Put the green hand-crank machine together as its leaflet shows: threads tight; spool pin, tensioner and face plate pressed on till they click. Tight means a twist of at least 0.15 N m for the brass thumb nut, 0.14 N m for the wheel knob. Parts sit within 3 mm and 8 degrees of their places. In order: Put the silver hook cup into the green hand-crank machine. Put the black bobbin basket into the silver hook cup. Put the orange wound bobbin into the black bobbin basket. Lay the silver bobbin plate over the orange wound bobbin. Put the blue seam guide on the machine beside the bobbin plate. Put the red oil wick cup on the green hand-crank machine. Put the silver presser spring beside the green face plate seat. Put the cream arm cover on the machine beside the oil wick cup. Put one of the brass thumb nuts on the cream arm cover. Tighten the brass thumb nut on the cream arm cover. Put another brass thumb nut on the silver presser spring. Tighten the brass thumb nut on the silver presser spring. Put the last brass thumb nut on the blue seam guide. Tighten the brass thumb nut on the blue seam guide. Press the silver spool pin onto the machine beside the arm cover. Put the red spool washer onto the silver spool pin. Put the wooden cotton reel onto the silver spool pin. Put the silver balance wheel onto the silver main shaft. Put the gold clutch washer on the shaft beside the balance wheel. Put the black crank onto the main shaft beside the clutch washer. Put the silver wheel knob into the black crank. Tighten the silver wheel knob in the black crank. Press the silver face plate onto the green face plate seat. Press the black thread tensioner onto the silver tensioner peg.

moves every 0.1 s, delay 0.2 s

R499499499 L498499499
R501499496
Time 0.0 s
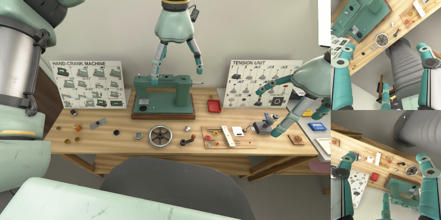C552 R579571302500600500402500519142t500418647i571541647m429541647e633539265 L506560337500600500598500482142t500582647i571459647m429459647e437515328 E510552

R506500491
R515502481
R526504470
R535506462
R540507457
R536506460
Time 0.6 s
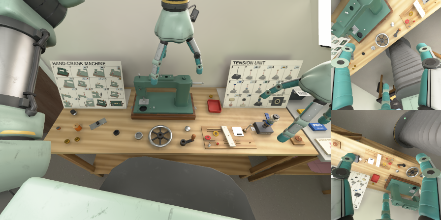C552 R584572298500600500402500519142t500418647i571541647m429541647e636540259 L506560337500600500598500482142t500582647i571459647m429459647e437515327 E510552

R528505468
R516502480
R507501490
hold
R500499498
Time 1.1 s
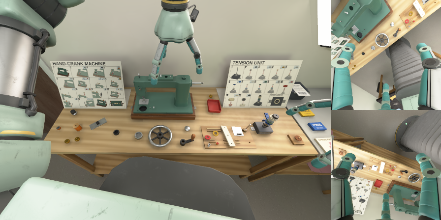C552 R596575284499600500402499519142t500418647i571541647m429541647e642543239 L505560338500600500598500482142t500582647i571459647m429459647e437515328 E510552

hold
hold
hold
hold
R498498499
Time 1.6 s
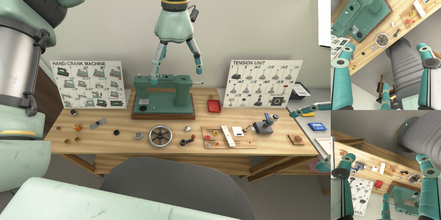C552 R597575283500600500402500519142t500418647i571541647m429541647e642543237 L505560337500600500598500482142t500582647i571459647m429459647e437515328 E510552

R497497499
R496497498
R497497498
hold
hold
